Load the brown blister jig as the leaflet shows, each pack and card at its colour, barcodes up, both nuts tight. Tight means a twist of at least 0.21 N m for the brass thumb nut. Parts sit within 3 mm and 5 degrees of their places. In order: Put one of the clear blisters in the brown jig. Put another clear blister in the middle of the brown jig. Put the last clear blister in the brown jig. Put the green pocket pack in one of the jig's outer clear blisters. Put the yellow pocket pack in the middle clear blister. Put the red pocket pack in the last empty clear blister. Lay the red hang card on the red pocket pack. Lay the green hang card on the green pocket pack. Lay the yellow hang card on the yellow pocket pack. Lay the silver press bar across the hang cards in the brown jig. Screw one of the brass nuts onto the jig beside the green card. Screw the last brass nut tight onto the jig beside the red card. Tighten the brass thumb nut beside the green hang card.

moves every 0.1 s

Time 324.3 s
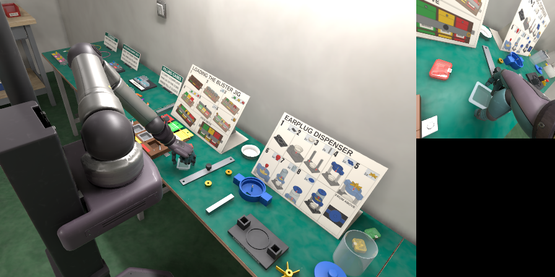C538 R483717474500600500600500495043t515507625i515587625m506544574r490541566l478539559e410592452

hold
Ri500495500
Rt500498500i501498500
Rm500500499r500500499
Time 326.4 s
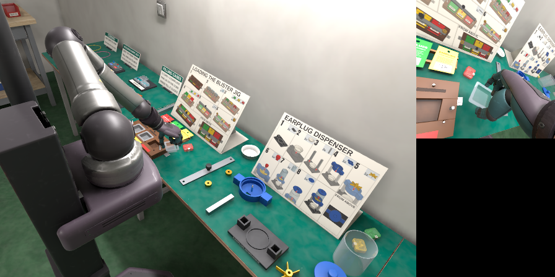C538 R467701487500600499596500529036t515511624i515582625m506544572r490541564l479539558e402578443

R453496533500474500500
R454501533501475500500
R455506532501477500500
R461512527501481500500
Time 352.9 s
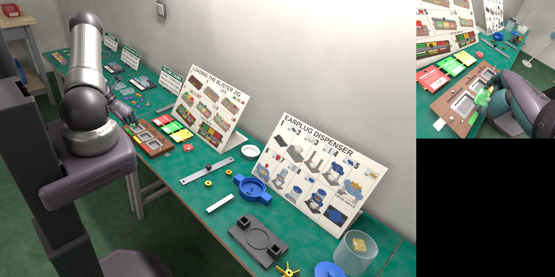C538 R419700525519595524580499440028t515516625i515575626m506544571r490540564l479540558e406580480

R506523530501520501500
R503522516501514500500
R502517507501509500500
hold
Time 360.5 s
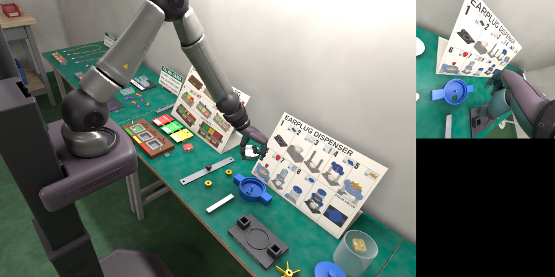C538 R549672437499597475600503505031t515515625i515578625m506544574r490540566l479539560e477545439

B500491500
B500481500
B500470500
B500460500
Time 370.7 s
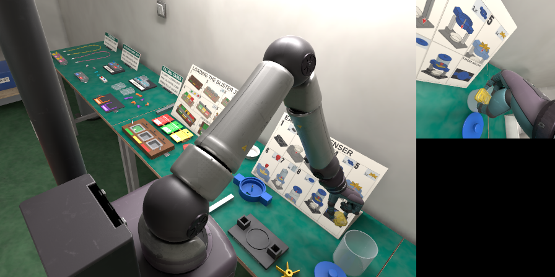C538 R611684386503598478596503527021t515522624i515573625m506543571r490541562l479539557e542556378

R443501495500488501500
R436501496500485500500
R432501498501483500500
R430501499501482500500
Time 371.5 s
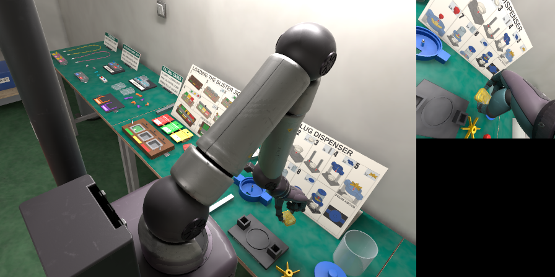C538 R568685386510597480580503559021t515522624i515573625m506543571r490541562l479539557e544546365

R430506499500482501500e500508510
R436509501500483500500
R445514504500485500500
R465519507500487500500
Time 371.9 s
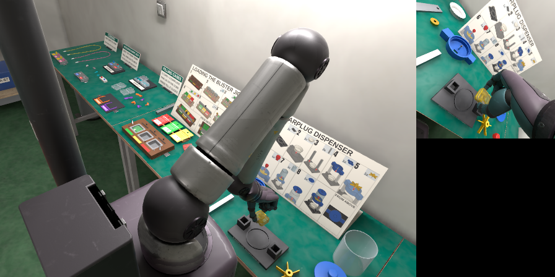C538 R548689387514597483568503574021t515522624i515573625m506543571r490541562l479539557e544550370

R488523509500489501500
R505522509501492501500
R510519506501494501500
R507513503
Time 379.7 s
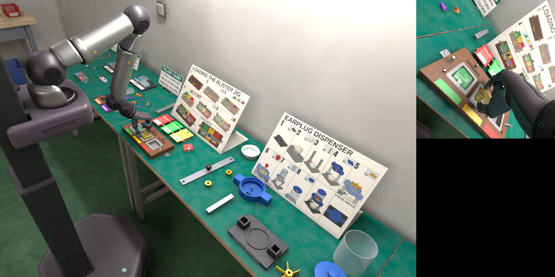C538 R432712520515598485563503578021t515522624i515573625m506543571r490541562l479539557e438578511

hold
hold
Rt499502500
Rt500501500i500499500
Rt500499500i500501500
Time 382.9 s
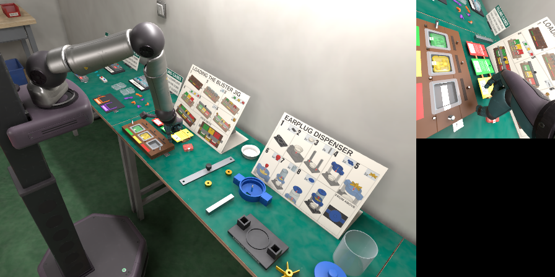C538 R467708510506600499507501600030t515515625i515578625m506543574r490540566l478539560e459575451

R524500492500489501500e500499508
R523500493500488503500
R522500493500487503500
R524499493500487504500
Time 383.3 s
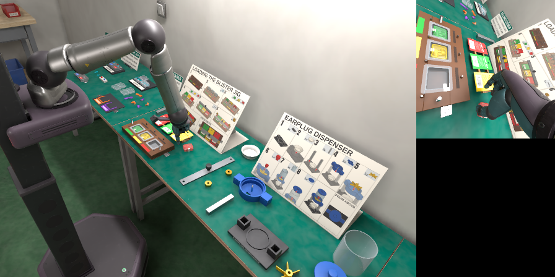C538 R475709508504600500493500600030t515515625i515578625m506543574r490540566l478539560e459574456

R528499491500486504500
R530499491500486504500
R527499492499488503500
R520499494499492502500
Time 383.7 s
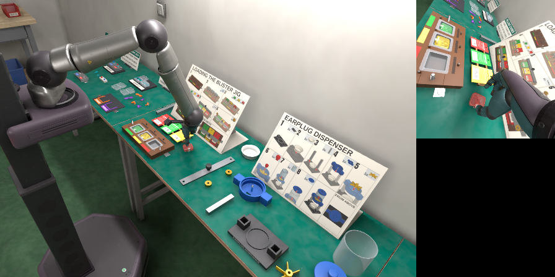C538 R485708505500600500478500598030t515515625i515578625m506543574r490540566l478539560e459577466

hold
R504499498500498500500
hold
hold
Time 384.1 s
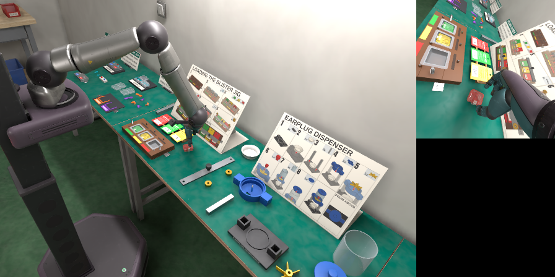C538 R487708504500600500476500597030t515515625i515578625m506543574r490540566l478539560e459578467

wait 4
R498499501
hold
hold
hold
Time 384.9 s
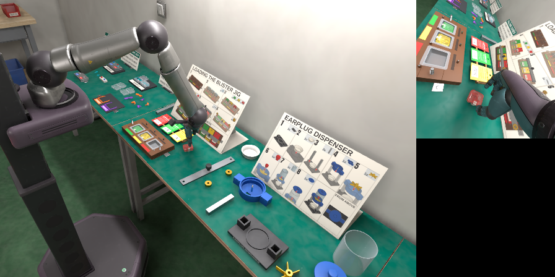C538 R486708504500600500476500597030t515515625i515578625m506543574r490540566l478539560e459578467

hold
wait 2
R499505499500499500500
R498511500500497500500
R497518500500496500500
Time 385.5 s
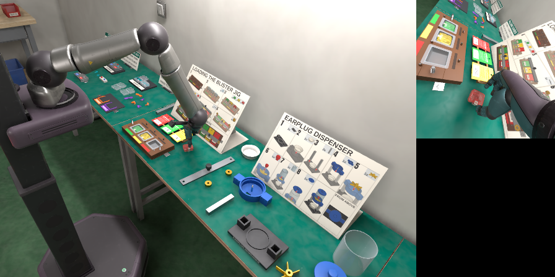C538 R486710504500600500474500597030t515515625i515578625m506543574r490540566l478539560e459579468

R498521500500496500500
R498520500
R499515500
R499509500
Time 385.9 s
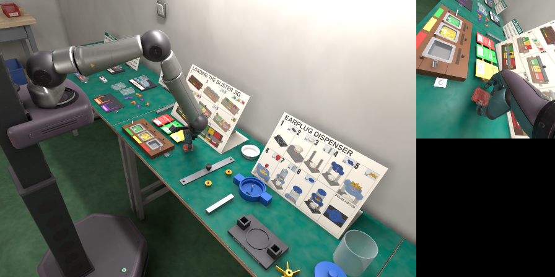C538 R486717505500600500471500596030t515515625i515578625m506543574r490540566l478539560e461585469

R499504499
hold
hold
hold
Rt500506500i500494500
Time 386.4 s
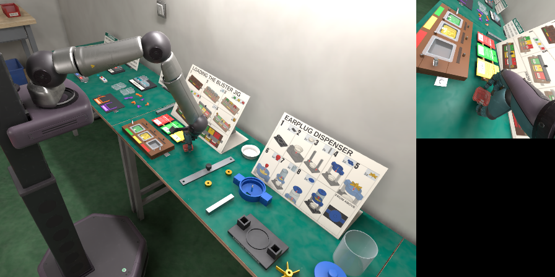C538 R486717504500600500471500596030t515516625i515578625m506543574r490540566l478539560e461586469

Rt500502500i500498500
Rt500503500i500498500m500500499r500500499l501500499
Rt500505500i500495500m500500501r500500501l501500500
Rt500505500
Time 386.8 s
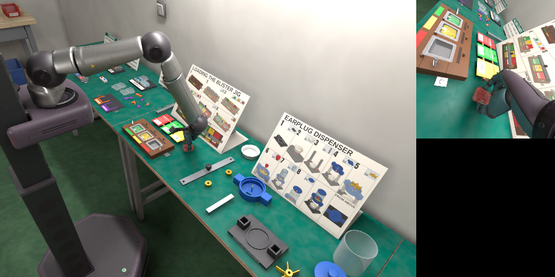C538 R486717504500600500471500596022t515521625i515573626m506543574r490540566l479539559e461586469

Rt500505500i500495500m500500501r500500501
Rt500501499
Rt500502499m500500498r500500499l500500499
Rr500501498
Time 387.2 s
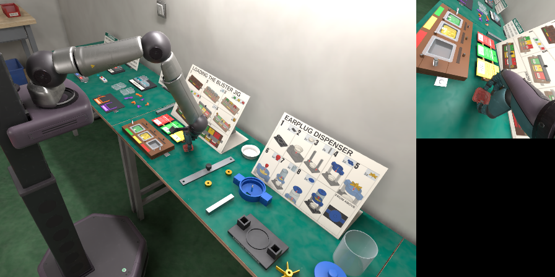C538 R486717504500600500471500596021t515521624i515572626m506543574r490540566l479539559e461586469

Rm500500498l500500498
Rm500500498r500500498
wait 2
R499493500
R498486500500501500500
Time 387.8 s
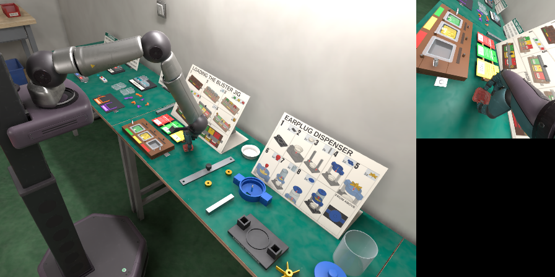C538 R486716504500600500471500596021t515521624i515572626m506543571r490540563l479539557e461586469

R495479500500506500500e496478493
R489476500500513500500
R478474499500522500500
R469475498500529500500
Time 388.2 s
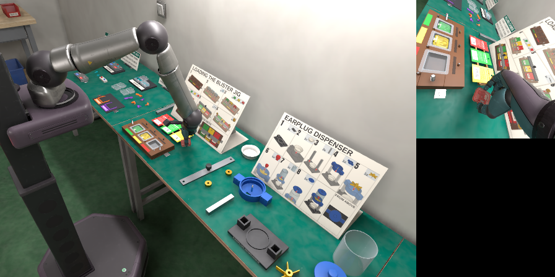C538 R482709505500600500487500599021t515521624i515572626m506543571r490540563l479539557e459578465

R468481498500528500500
R473488498500523500500
R478493498500517500500e499498456
R482495499500515500500e500506451
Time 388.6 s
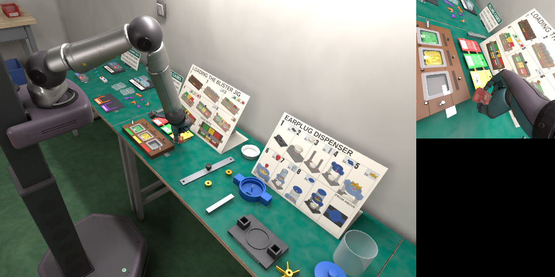C538 R473705505500600500514500599021t515521624i515572626m506543571r490540563l479539557e457571452

R481495499500514500500e499506458
R479495499500515501500e498499484
R474497500500518501500e496485529
R471498500500523501500e492478566
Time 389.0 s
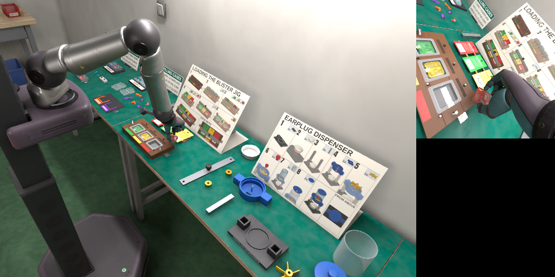C538 R466704505499600501531500595021t515521624i515572626m506543571r490540563l479539557e457571445

R470498499500527499500
R466498497499531499500
R460499495499535499500
R460504494499533499500
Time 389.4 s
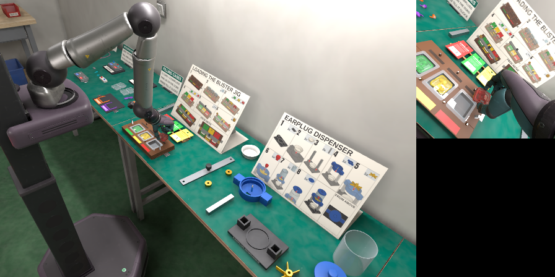C538 R454703505499600502562499579021t515521624i515572626m506543571r490540563l479539557e454566468

R465509495499528499500
R476512496499518499500
R485512497499510500500
R493509498
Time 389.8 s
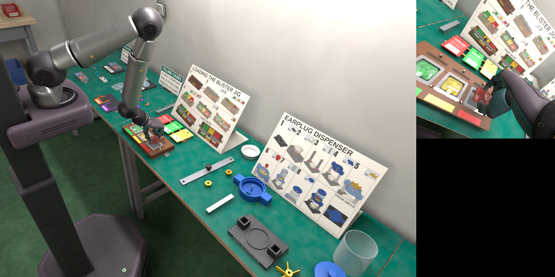C538 R446707504500600501577500564021t515521624i515572626m506543571r490540563l479539557e454572480

hold
hold
hold
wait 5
R499505499
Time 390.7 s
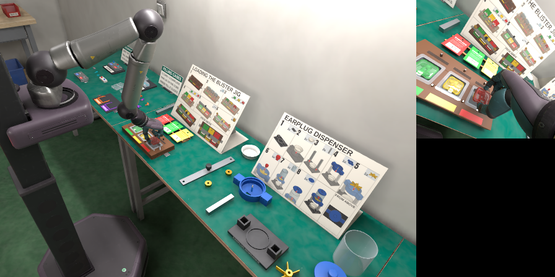C538 R446708504500600501577500564021t515521624i515572626m506543571r490540563l479539557e454573481

R499510499
R499512499
R499510499
R499507499
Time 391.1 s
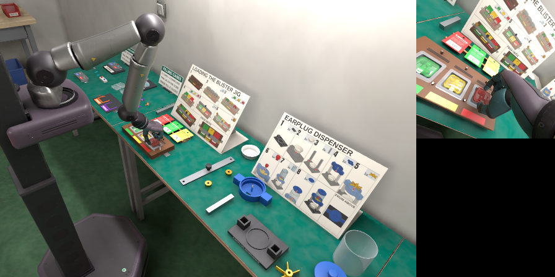C538 R446711504500600501577500564021t515521624i515572626m506543571r490540563l479539557e455577481

hold
hold
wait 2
Rt500501500i500499500
Rt501500500i500499500
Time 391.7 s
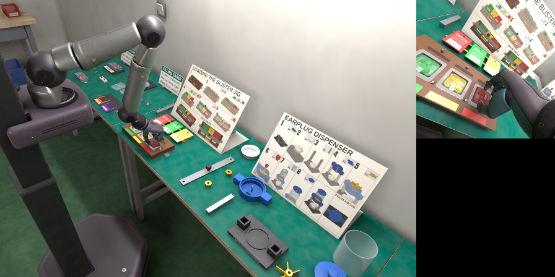C538 R446712504500600501577500564021t515521624i515572626m506543571r490540563l479539557e456578481

Rt500498500i500502500
Rt500496500i500504500
Rt499493500i500508500m500500501r500500501l500500501
Rt500496500i500506499m500500502r500500502
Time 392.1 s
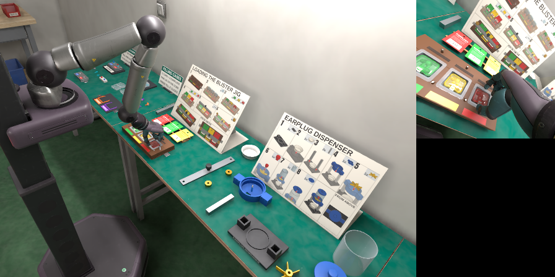C538 R446712504500600501577500564029t515516624i515578626m506543572r490540564l479539558e456578481

Ri500503499l500500502
Rm500500502
Ri500499500
hold
Rr500500501
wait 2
R499494501t500488500i500512500
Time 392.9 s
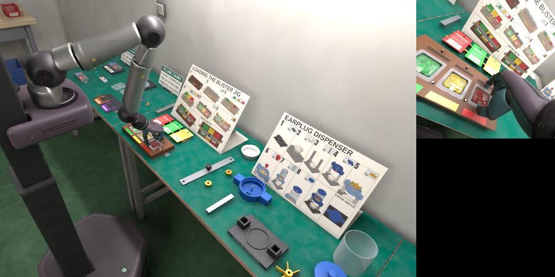C538 R446712504500600501577500564030t515515624i515578625m506543574r490540566l479539560e456578481

R499490505500502500500t500486500i500514500
R500489513500507499500
R501491522500514499500
R501494533500523500500
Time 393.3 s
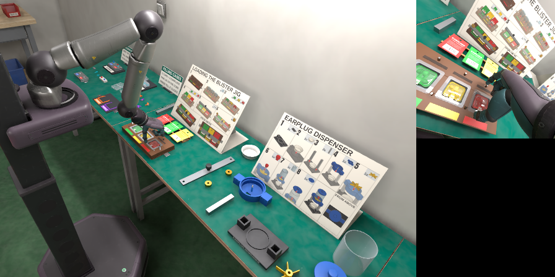C538 R446709509500600501583499556051t515502624i515592625m506543574r490540566l479539560e453575485

R501496542500531500500
R500498547500538500500
R500499549500542500500e472502546
R499499548500544500500e474506540
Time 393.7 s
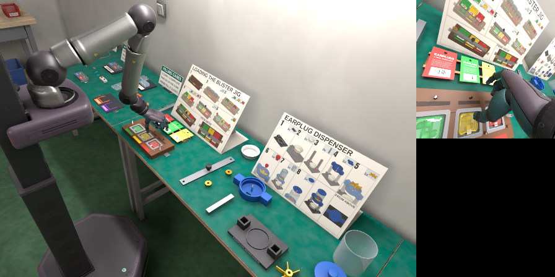C538 R448709524501600501598499518051t515501624i515592625m506543574r490540566l479539560e446574499

R499499547499545500500e479510533
R499500547499545500500e484516528
R499500547499545501500
R499500547500544501500
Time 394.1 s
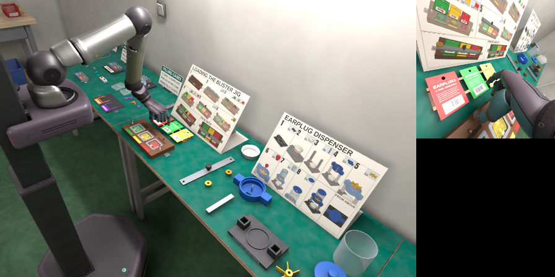C538 R449709540501600500595499468051t515501624i515592625m506543574r490540566l479539560e440579509

R499500547500543501500
R499500543500537501500
R499499538500531501500
R500499528500522501500
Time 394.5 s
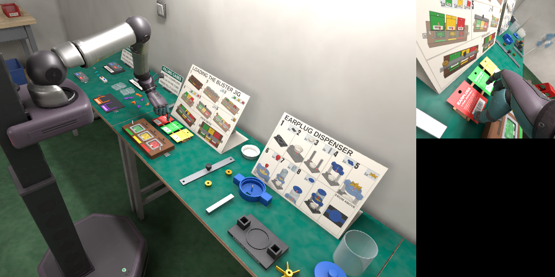C538 R449709555500600500574500432051t515501624i515592625m506543574r490540566l479539560e437588516

R500499520500515500500
R501499511500508500500
hold
hold
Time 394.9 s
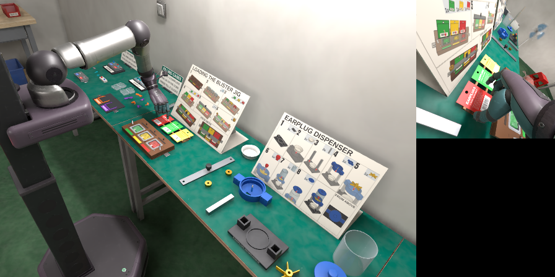C538 R449709559500600499566500425051t515501624i515592625m506543574r490540566l479539560e436593518

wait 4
R501499497
hold
hold
hold
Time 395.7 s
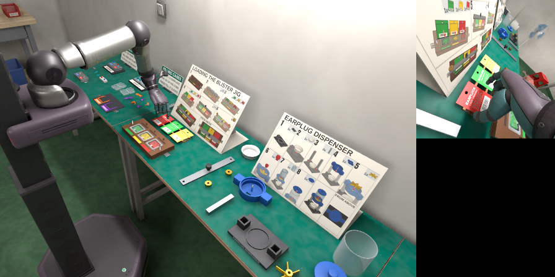C538 R449709559500600499567500425051t515501624i515592625m506543574r490540566l479539560e436593518

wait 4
R498507500
R496513501
R496518501
R497517501
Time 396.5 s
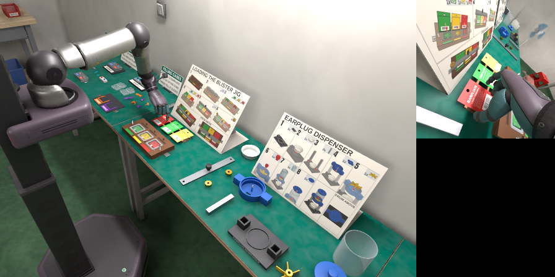C538 R448712559500600499567500425051t515501624i515592625m506543574r490540566l479539560e435596519

R499513500
R500511499
R501507498
R501505497
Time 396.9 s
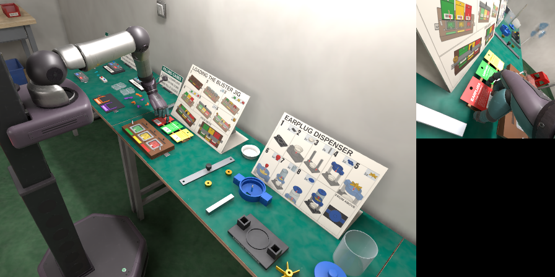C538 R448716560500600499566500425051t515501624i515592625m506543574r490540566l479539560e435599520

R501504497
R501503497
R501502497
hold
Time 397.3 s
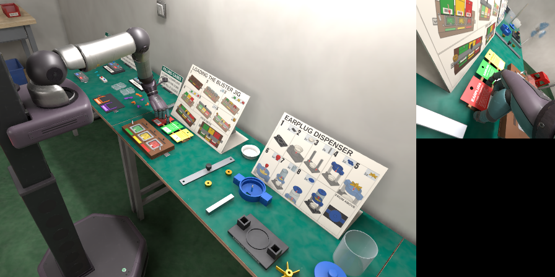C538 R449718559500600499567500425051t515501624i515592625m506543574r490540566l479539560e435600520

hold
hold
Rt500506500i500494500
hold
Rt500506500i500494500
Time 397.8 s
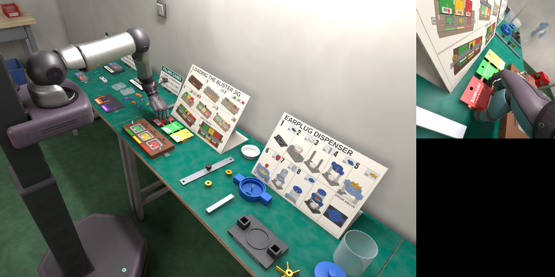C538 R449718559500600499567500425045t515505624i515588625m506543574r490540566l479539560e435600520

Rt500502500i500498500
Rm500500499r500500499l500500499
Rr500500498
Rm500500498
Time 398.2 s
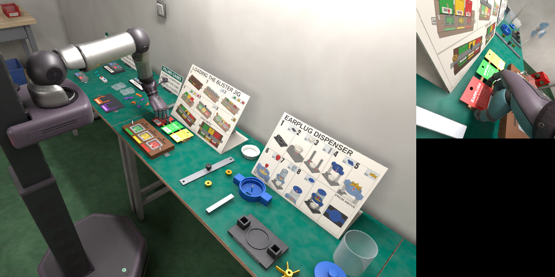C538 R449718559500600499567500425045t515505624i515588625m506543573r491540565l479539559e435600520

Rl500500499
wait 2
R500493499
R500486496
R500477487
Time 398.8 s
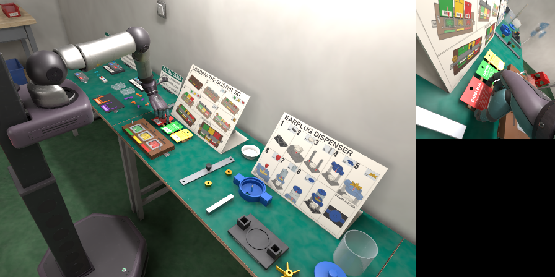C538 R449716559500600500567500425045t515505624i515588625m506543572r491540564l478539558e435599520

R501474475500501501500
R502475459499501501500
R502481447498501502500
R502487438498501502500
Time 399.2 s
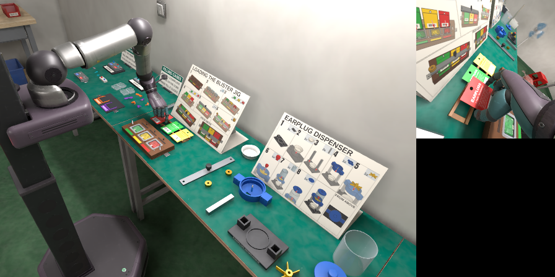C538 R449709548499600499566500425045t515505624i515588625m506543572r491540564l478539558e440588513

R502492434498501503500
R502496433498501503500
R502498434497500503500
R502499438
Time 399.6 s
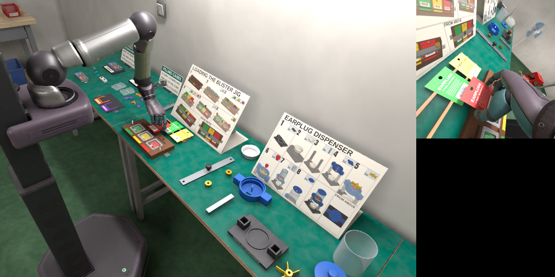C538 R449707527496600497565500424045t515505624i515588625m506543572r491540564l478539558e445581503

R501499445498500502500
R501500453
R501501462499501501500
R500504472
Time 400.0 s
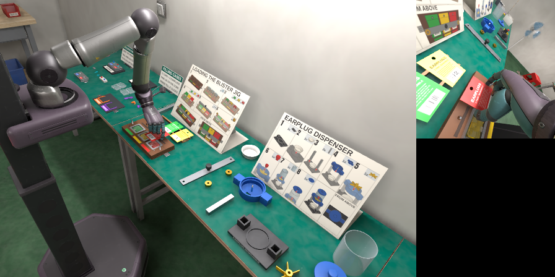C538 R449707510494600495565500424045t515505624i515588625m506543572r491540564l478539558e448577497

R500505482
R500505490499500500500
hold
hold
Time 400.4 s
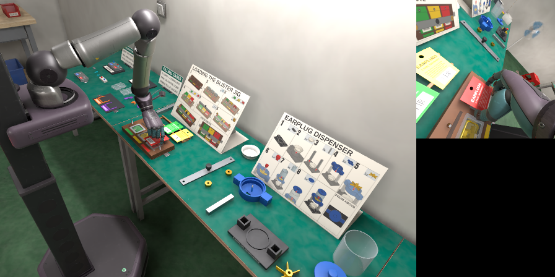C538 R449709506494600494565500424045t515505624i515588625m506543572r491540564l478539558e449577496

hold
hold
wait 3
R499504499
R499508500
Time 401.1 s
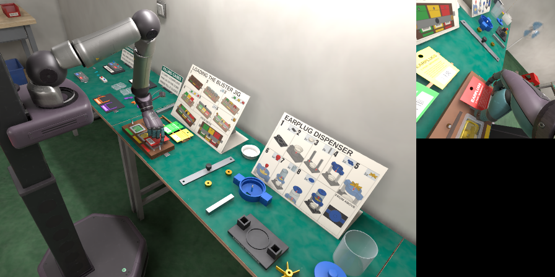C538 R449709506494600494565499424045t515505624i515588625m506543572r491540564l478539558e449578496

R499510500
R500509500
R500506499
hold
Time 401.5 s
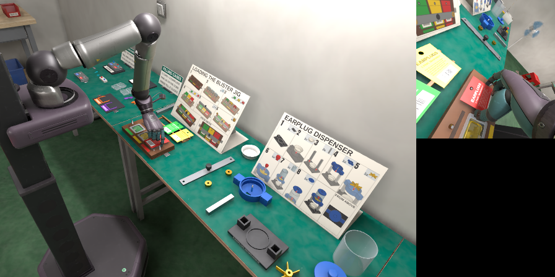C538 R449712506494600494565499424045t515505624i515588625m506543572r491540564l478539558e450581497

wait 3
Rt500501500i500499500
Rt500499500i500501500
Rt500496500i500503500
Rt500495500i500505500
Rt500497500
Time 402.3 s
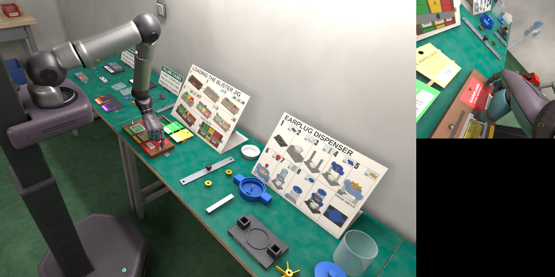C538 R449712506494600494565499424050t515502624i515591625m506543572r491540564l478539558e450581497

Rm500500501r500500501l500500501
Rm500500502
hold
Ri500499500r500500501
Rl501500501
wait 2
R501494503
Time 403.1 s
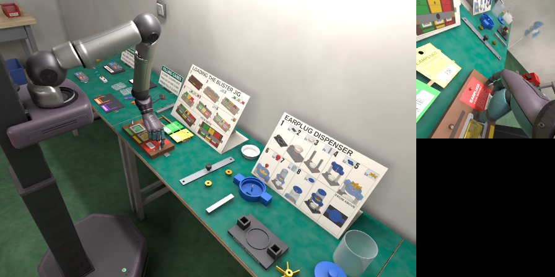C538 R449712506494600494565499424051t515501624i515592625m506543574r491540566l479539560e450581497

R503489508501500500500
R507488521
R512491534502499499500
R517495549502498498500
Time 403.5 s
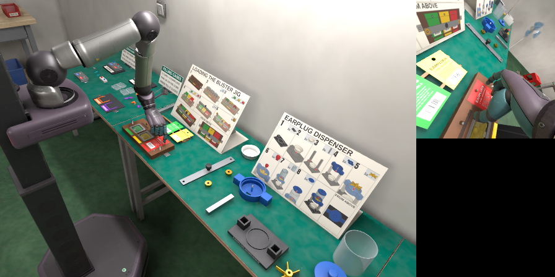C538 R452709513494600495566500424051t515501624i515592625m506543574r491540566l479539560e449579497

R519497557503498497500
R520498558503498497500
R518499554503499497500
R516499546503499497500
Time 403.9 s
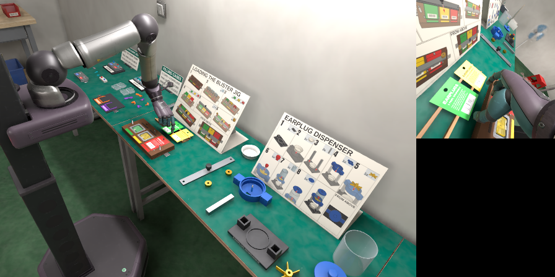C538 R459709532498600498567500426051t515501624i515592625m506543574r491540566l479539560e446583503

R513500539503499498500
R510499528
R507499520
R504499511501500499500
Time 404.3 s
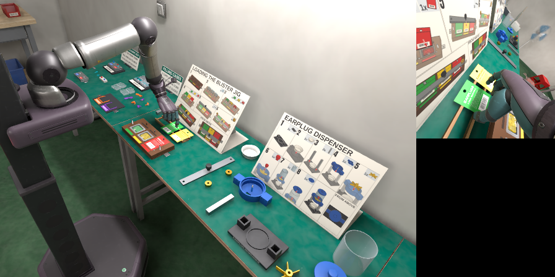C538 R462709542499600500568500426051t515501624i515592625m506543574r491540566l479539560e445587507

hold
hold
hold
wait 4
R499507500
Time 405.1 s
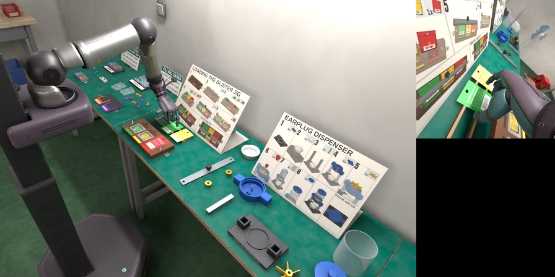C538 R463709543500600500567500426051t515501624i515592625m506543574r491540566l479539560e444587508

R497513501
R497517501
R498516500
R499513499
